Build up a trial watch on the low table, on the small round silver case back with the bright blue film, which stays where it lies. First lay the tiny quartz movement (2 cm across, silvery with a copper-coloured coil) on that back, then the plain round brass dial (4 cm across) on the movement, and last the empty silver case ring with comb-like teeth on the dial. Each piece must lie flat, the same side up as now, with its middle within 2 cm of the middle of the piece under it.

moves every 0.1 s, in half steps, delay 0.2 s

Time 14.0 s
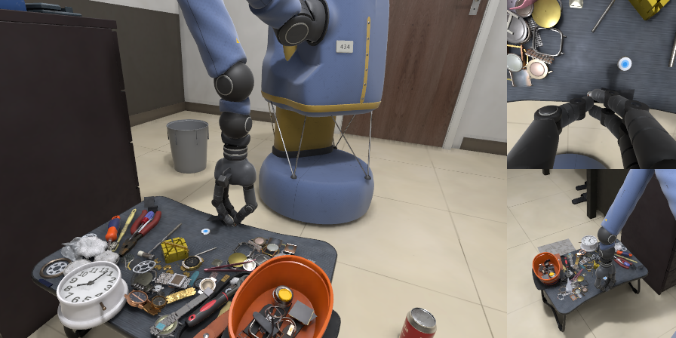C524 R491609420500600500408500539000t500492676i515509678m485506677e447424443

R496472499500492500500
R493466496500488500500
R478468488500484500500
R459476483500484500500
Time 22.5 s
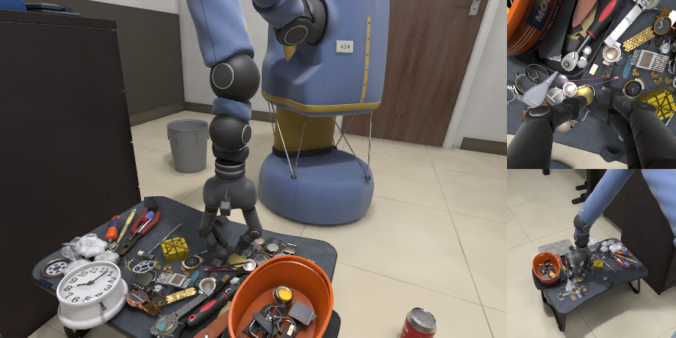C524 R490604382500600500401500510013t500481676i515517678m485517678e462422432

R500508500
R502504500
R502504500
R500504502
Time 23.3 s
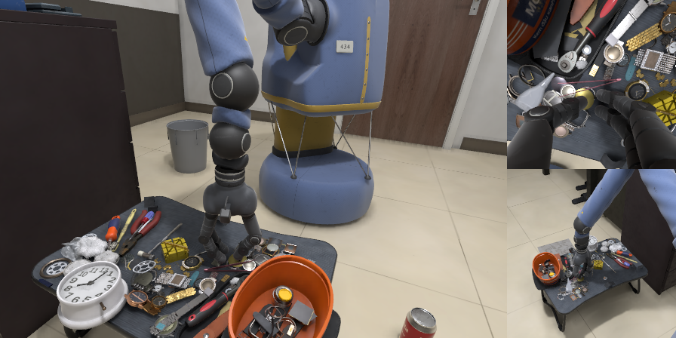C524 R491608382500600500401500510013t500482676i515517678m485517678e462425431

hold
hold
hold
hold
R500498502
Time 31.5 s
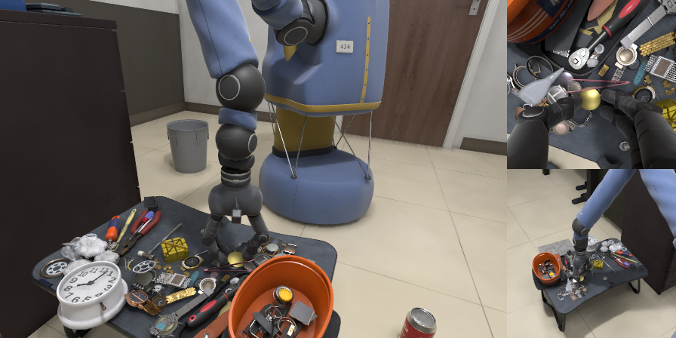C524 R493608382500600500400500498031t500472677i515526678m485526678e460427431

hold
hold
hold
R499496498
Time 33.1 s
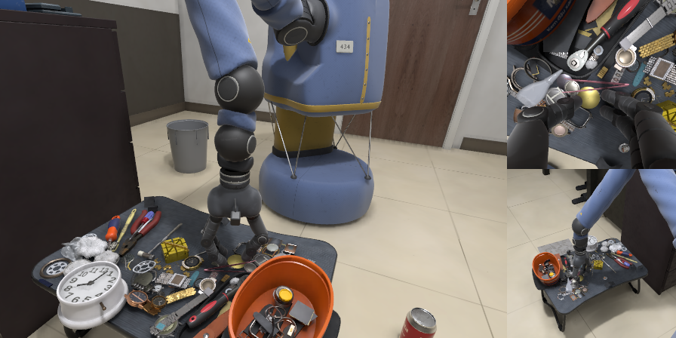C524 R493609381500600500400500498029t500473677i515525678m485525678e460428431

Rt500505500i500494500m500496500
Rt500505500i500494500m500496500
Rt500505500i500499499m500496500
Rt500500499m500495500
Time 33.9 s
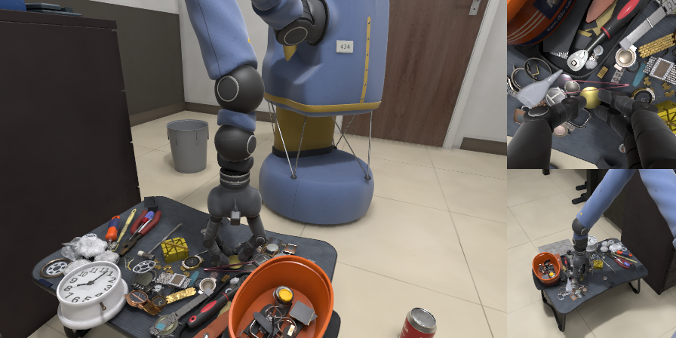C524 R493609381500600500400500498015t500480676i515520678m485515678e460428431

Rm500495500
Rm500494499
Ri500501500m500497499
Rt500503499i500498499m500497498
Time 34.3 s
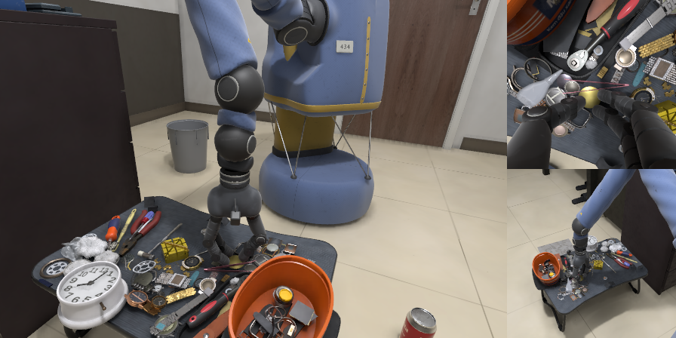C524 R493609381500600500400500498015t500478676i515519678m485512679e460428431

Rt500504498m500497498
Rt500504499
hold
hold
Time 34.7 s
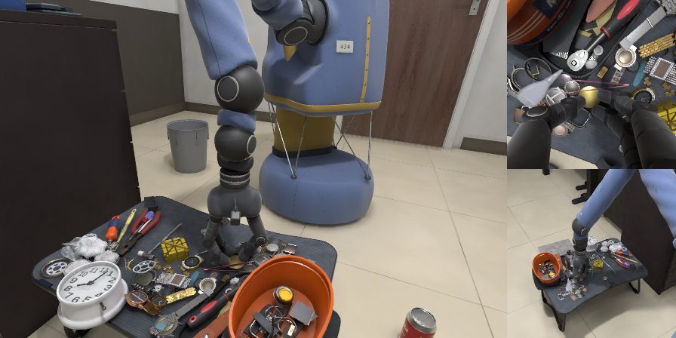C524 R493609381500600500400500498014t500479676i515519677m485512678e460428431

hold
hold
R498496501
R497494503
R495494505
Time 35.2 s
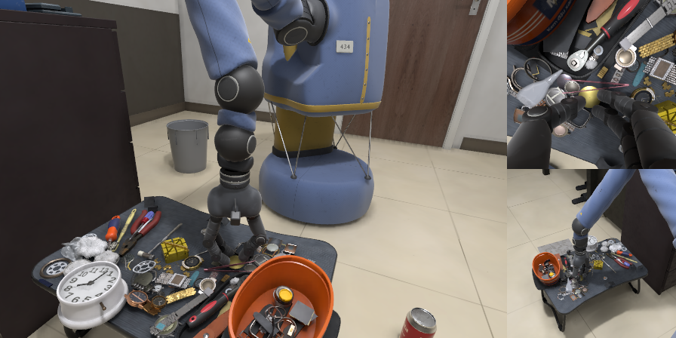C524 R493609381500600500400500498014t500479676i515519677m485512678e460428431

R494494507
R492494508
R489492510
R487486509
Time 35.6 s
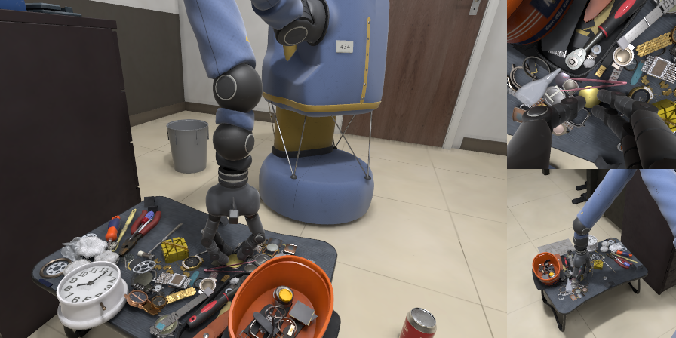C524 R491608382500600500400500498014t500479676i515519677m485512678e459427432

R487478511
R484468514
R477464525
R468470544
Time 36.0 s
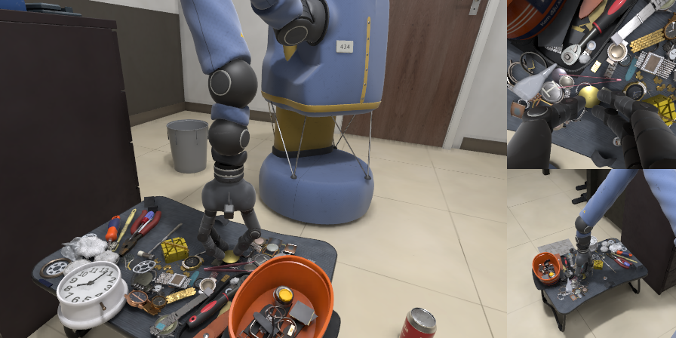C524 R489605384500600500400500498014t500479676i515519677m485512678e456424436

R457484563
R452496574
R452504574
R458510566
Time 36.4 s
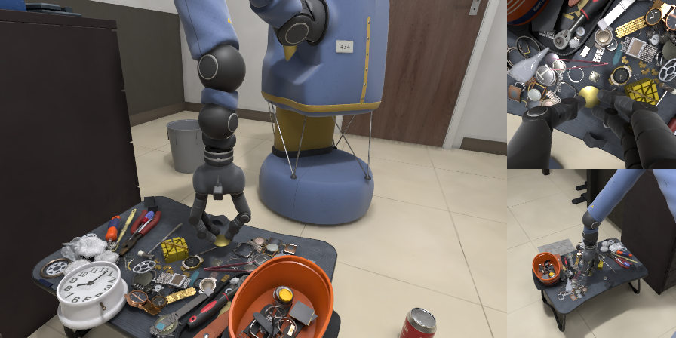C524 R481601394500600499400500498014t500479676i515519677m485512678e447420445

R465514555e475510518
R476516539e486512507
R483516525
R490512516
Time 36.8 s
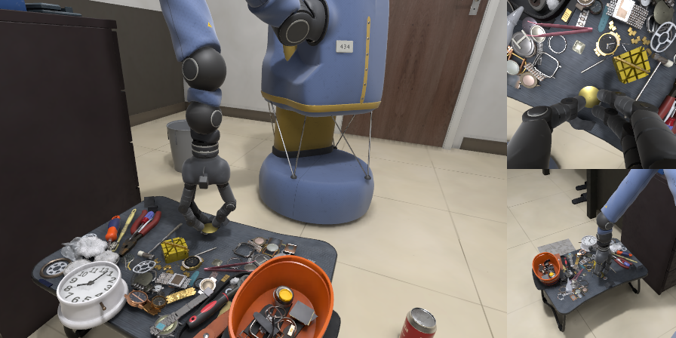C524 R474603406500600499400500498014t500479676i515519677m485512678e442421451

R491508510
R497502505
hold
hold
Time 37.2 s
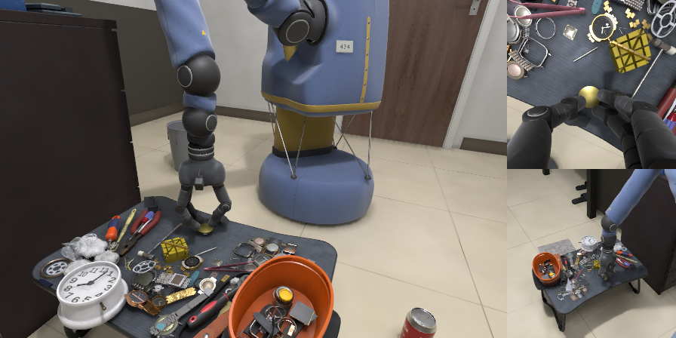C524 R471607410500600500400500498014t500479676i515519677m485512678e440423451

hold
R500498502
R500500502
R500502500
R500502500
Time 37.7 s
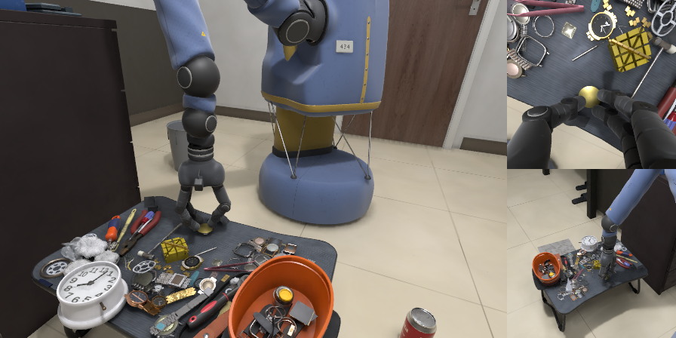C524 R471607410500600500400500498014t500479676i515519677m485512678e440423451

R500502500
R500502502
hold
R501500502
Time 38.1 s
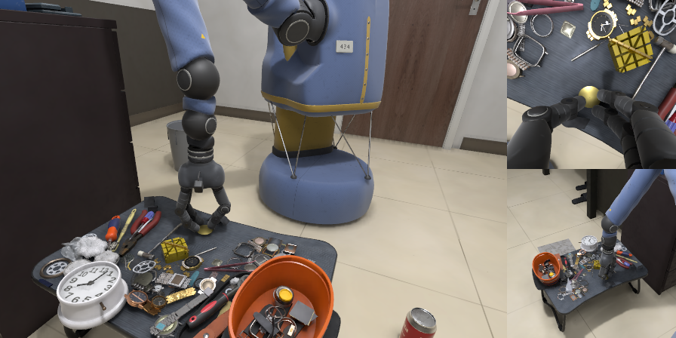C524 R471608410500600500400500498014t500479676i515519677m485512678e440424451

R502498500
hold
hold
hold
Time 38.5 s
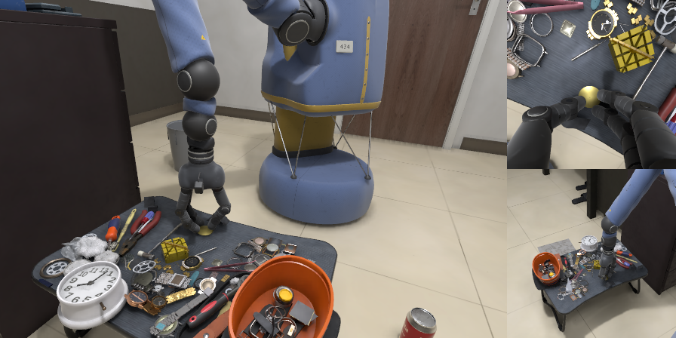C524 R471608410500600500400500498013t500479676i515519677m485511678e439424451

hold
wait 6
Ri500499500
Rt500501499i500501500m500502499
Rt500496500i500505501m500510500
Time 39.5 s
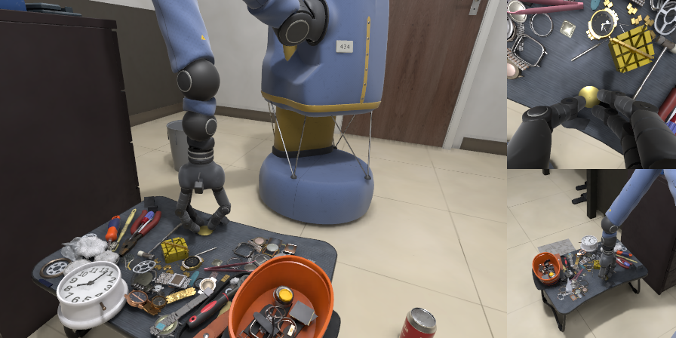C524 R471608410500600500400500498013t500479676i515519677m485511678e439424451

Rt500494500i500507501m500514500
Rt500493501m500512501
hold
hold
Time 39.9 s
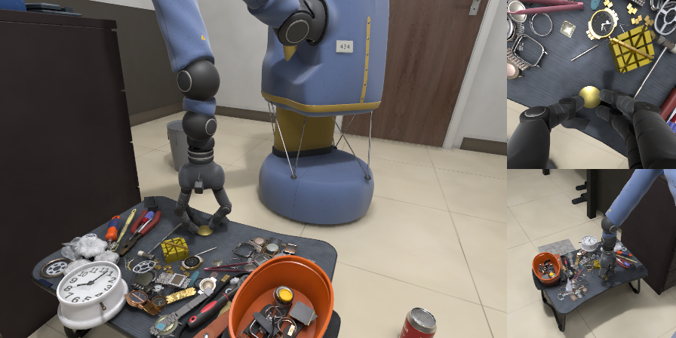C524 R471609410500600500400500498027t500474676i515524678m485523678e439424451

Rm500501500
hold
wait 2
R500488502
R500478502
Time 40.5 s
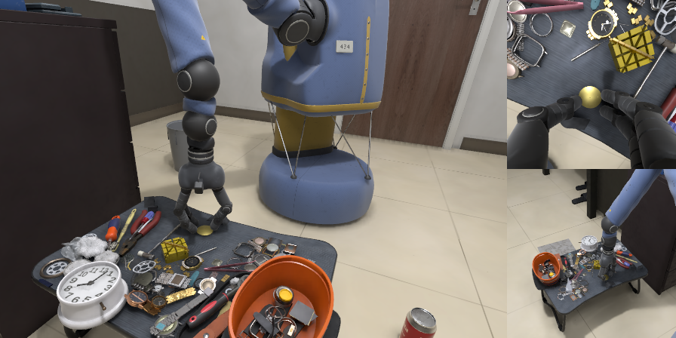C524 R471609410500600500400500498031t500472677i515525678m485526678e439424451

R500468500
R500462500
R502458500
R502458500
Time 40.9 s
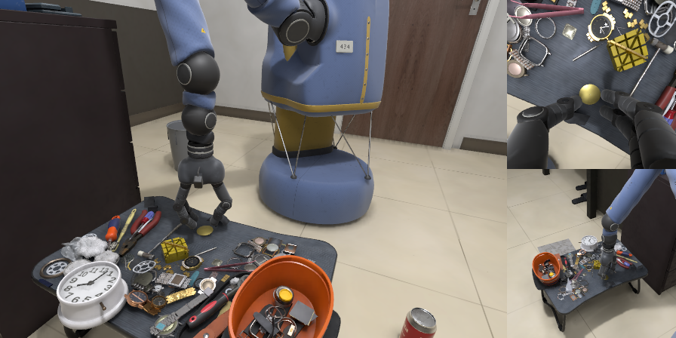C524 R471603410500600500400500498031t500472677i515525678m485526678e440420453

R500472502
hold
hold
hold
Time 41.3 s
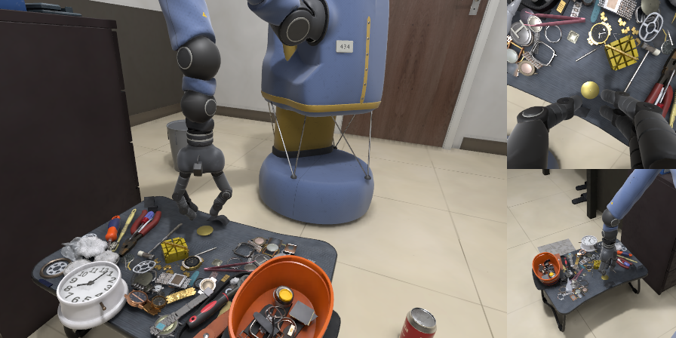C524 R471598410500600500400500498031t500472677i515525678m485526678e441415456

R502496500i500501500m500501500
Rt500489503i500511503m500511503
Rt500471506i500531505m500531505
Rt500452503i500552502m500552502
Rt500449497i500552497m500552497
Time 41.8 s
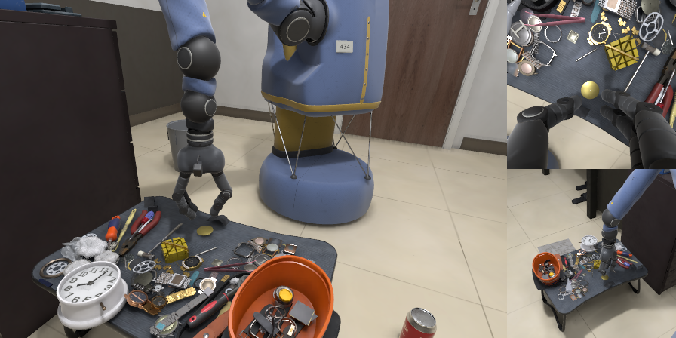C524 R471598410500600500400500498042t500466679i515531680m485532680e441415456

Rt500464494i500535495
Ri500517496m500517496
Rt500493498m500506498
Rt500497499
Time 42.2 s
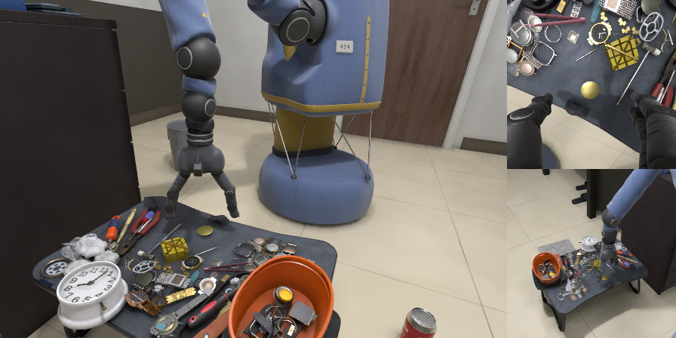C524 R471598410500600500400500498152t500412678i515587679m485587679e441415456

R502496499500504500500t500504499i500496499m500496499
R514494493500518500500t500512500i500489500m500488500
R523492489500528500500t500512500i500489500
R518492492500520500500t500510500i500489500m500489500
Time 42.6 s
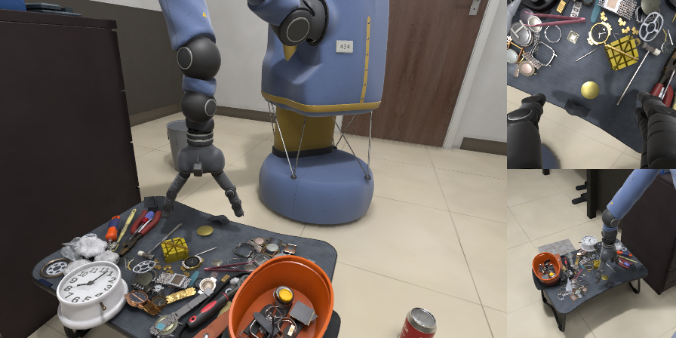C524 R471598410500600500400500500152t500411677i515587679m485587678e441416455

Rt500507499i500490499m500490499
Rt500506499i500490499m500490499
Rt500506500i500490500m500489500
Rt500507500i500488500m500488500
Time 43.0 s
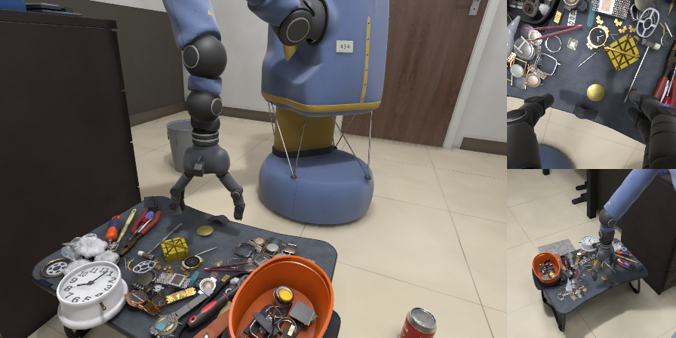C524 R474597408500600500401500512124t500425677i515572678m485572678e441416455

Rt500508500i500488500m500487500
Rt500508500i500489500m500488500
Rt500508500i500488500m500488500
Rt500508500i500488497m500488495
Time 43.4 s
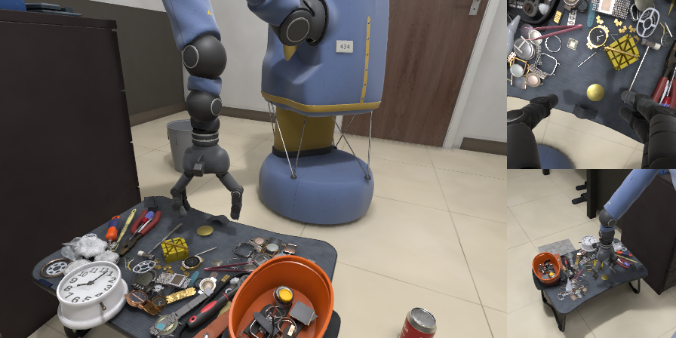C524 R474597408500600500401500512102t500433676i515558678m485557678e441416455

Rt500509500i500488493m500488491
Rt500510500i500488486m500487484
Rt500510500i500488485m500488487
Rt500512493i500489489m500489491
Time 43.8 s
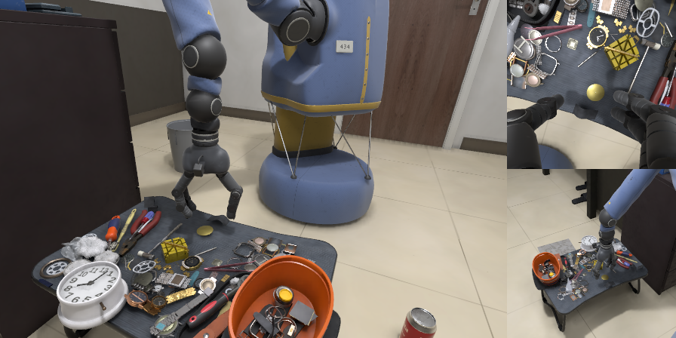C524 R474597408500600500401500512076t500443677i515543673m485541671e441416455

Rt500512488i500490495m500490497
Rt500512484i500491499m500489499
R502496500500502500500t500512488i500488500m500488500
R502496500500504500500t500509493i500494500m500495500
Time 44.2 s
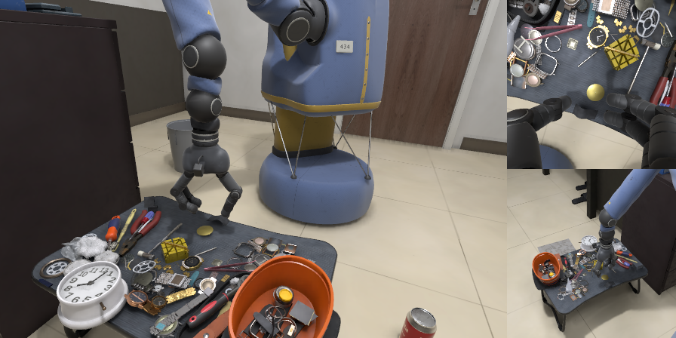C524 R474597408500600500401500512047t500459668i515529660m485528660e441416455

R502496499500506500500t500507498i500495500m500495500e504504493
R503496497500508500500t500505500i500496500e506504491
R503496497498510501500t500505501e504504493
R503496495498512501500t500508500
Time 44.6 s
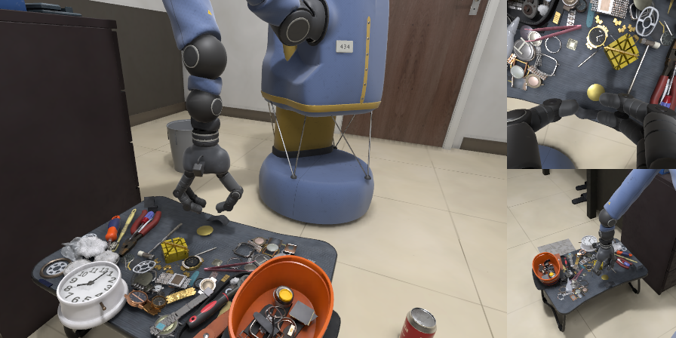C524 R475597408500600500401500515027t500470658i515520660m485519660e441416454

R506494493500514500500e504506491
R506494491500518500500t500506500e507504489
R506494491498520500500t500500499e507504489
R509494490498522501500t500501499i500498499m500498499e507506489
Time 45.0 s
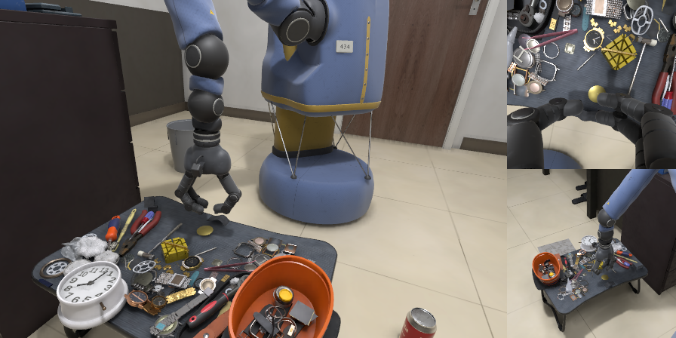C524 R475597407499600500403499523018t500477659i515518660m485517660e442416454

R509494490500524502500i500500499m500499500e507508487
R509496488500526500500t500503499i500498499m500498499e510506486
R510494486498528500500t500502500i500501500m500501500e512504486
R512494486498530500500t500502501e512504485
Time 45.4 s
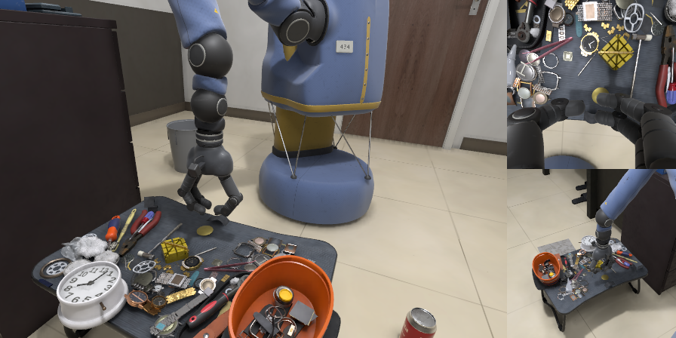C524 R477596404498600499407499538015t500479658i515517660m485516660e444415452

R514492487498532501500e512504485
R514494485498532501500t500500501e513506483
R517496484498534500500e515508483
R517494482498536500500e515506483
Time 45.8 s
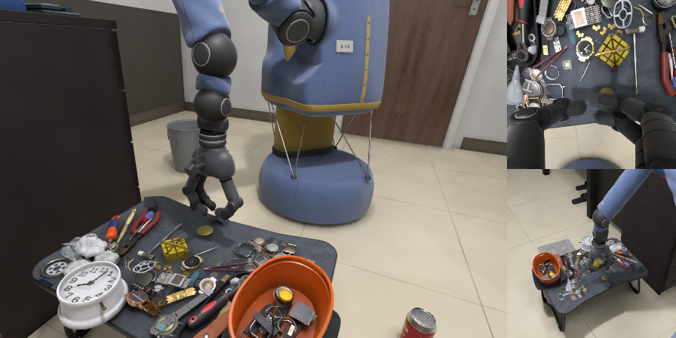C524 R479596401498600499420499559013t500481659i515517660m485517660e448415448

R517494484498538500500e517504482
R519494484498540500500e518506480
R521496483498542500500e518508480
R521496483498542500500e518508480
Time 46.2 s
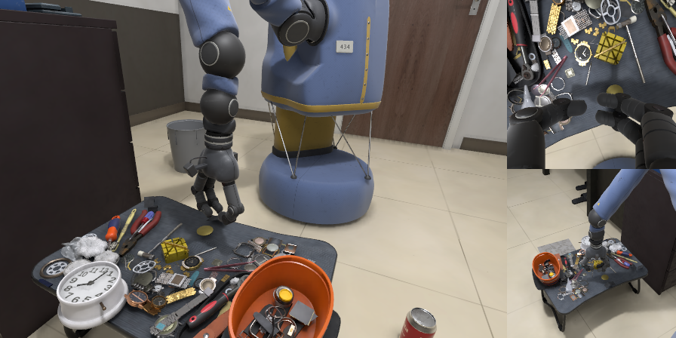C524 R483595397497600498438500579014t500481659i515517660m485517660e452414445

R523496481498544500500e518508480
R523496481498544500500e518508480
R525496482498544500500e520510478
R527498482496546499500e520508478
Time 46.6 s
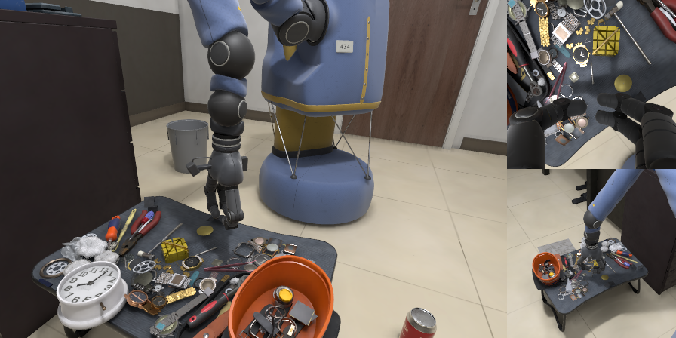C524 R487595393497600498466501594014t500481659i515517660m485517660e456415442

R529498483496546499500e519506480
R529498485498546500500e522510479
R529498483498548500500e522512479
R531498483496548499500e522510479
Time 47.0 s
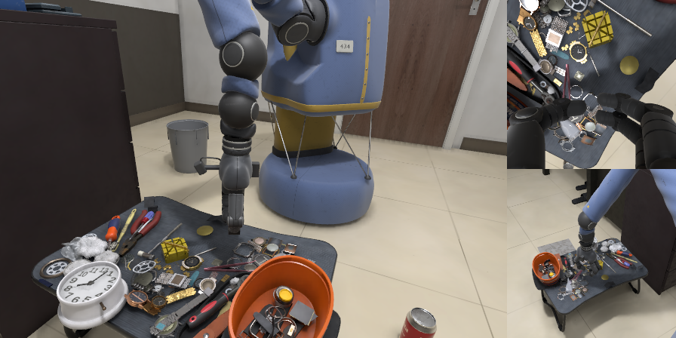C524 R493596389496600498498502600014t500481659i515517660m485517660e461415438

R533500486497548497500e522512477
R533500484499548498500e522512477
R533502486499548498500e522514477
R535502486499546498500e522514479
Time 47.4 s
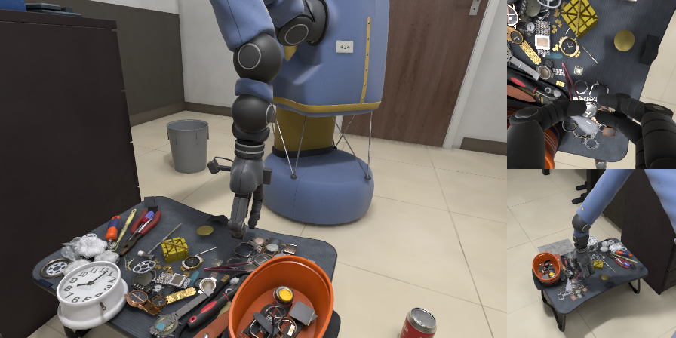C524 R499596386496600497532504595014t500481659i515517660m485517660e466416433

R536502489499546498500e522514479
R536504489499546498500e522514479
R536504489497546497500e522514479
R536502489497546497500e521514481
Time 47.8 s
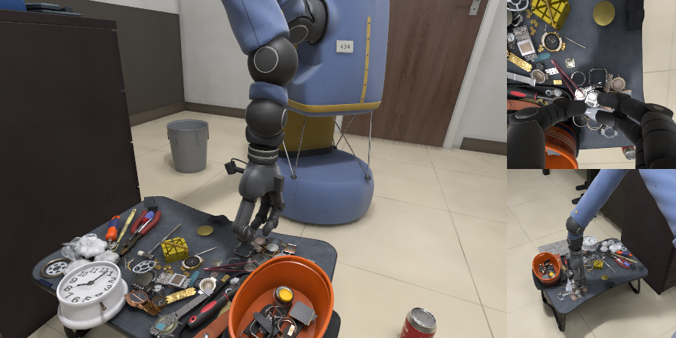C524 R506597383496600498562504578014t500481659i515517660m485517660e471418429

R535502490499544498500e521516481
R535504492499544498500e521518481
R535506492499542498500e521518481
R534504494499542498500e519516482
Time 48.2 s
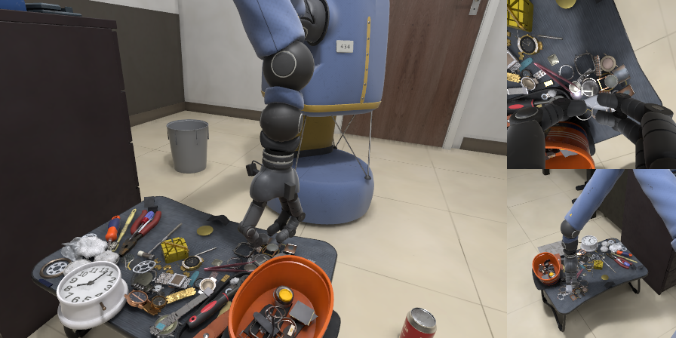C524 R514599380497600498584504554014t500481659i515517660m485517660e476419426

R534504494500540498500e519516482
R534504496500538498500e519516482
R534504494499536498500e519516484
R532504496499536498500e516516486
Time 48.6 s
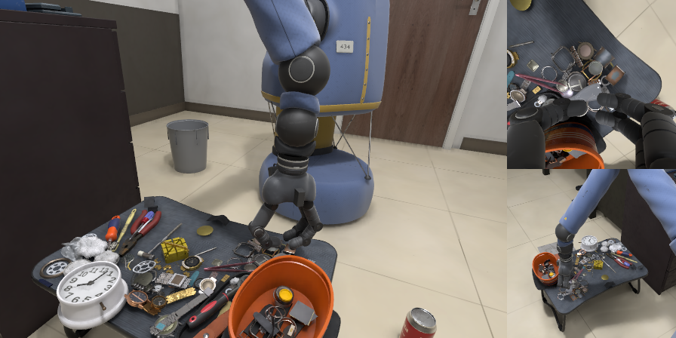C524 R521601379497600498596503527014t500481659i515517660m485517660e480422423

R530506497500534498500e516516486
R528504497500532498500e516516486
R527502499500530498500e514514487
R527504501500528498500e514514487
